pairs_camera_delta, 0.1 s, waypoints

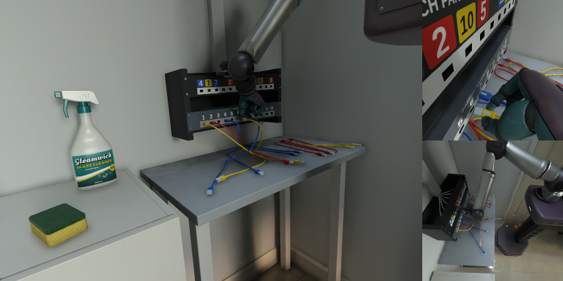R 126 -91 854, -21 77 60, 80 -22 56, 2, tips 15 35 124, 16 58 126, 7 45 63, -10 43 56, -22 41 51. Base. Camera 1031, -8 -98 -20

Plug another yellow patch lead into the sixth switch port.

position x=+1 y=-1 z=-1 rotation rx=-0.1 ry=+1.4 rz=+0.4 grip=-2 thumb thumb_x=+1 thumb_y=+12 thumb_z=-4 index index_x=+2 index_y=-13 index_z=-4 middle middle_x=+0 middle_y=-1 middle_z=+1 ring ring_x=-1 ring_y=+0 ring_z=+0 little little_x=+1 little_y=-1 little_z=+1 | base forward=+0 left=+1 turn_left=+0.0
